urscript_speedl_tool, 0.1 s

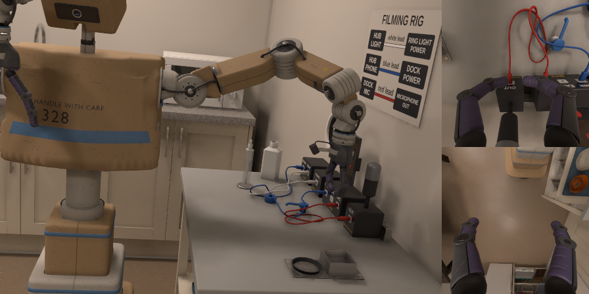R -421 236 918, 0 100 0, 99 0 13, 126, tips 0 -74 146, 0 74 147. L 356 431 1218, 0 100 0, -12 0 99, 22, tips 0 19 130, 0 -19 130. Base. Camera 533, 3 26 96, 99 -11 0

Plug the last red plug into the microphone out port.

speedl(in_tool([0.005, -0.002, 0.000, 0.00, 0.00, 0.00]), a=5) # right
rq_move(0) # right
set_thumb([0.000, 0.000, 0.000]) # right
set_index([0.000, 0.000, 0.000]) # right
speedl(in_tool([0.150, 0.085, -0.092, 0.00, 0.00, 0.00]), a=5) # left
rq_move(211) # left
set_thumb([0.000, 0.000, 0.000]) # left
set_index([0.000, 0.000, 0.000]) # left
set_base([0.000, 0.000, 0.00])
